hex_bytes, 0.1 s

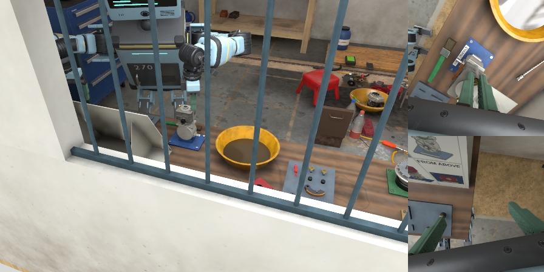R -551 679 1190, -1 100 1, -100 -1 0, 110. L -47 668 1093, 0 100 0, 7 0 -100, 9. Base. Camera 846, -1 60 80, 100 1 0

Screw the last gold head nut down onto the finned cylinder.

8008008008008008000007F98078007FE801AACFFF800800800
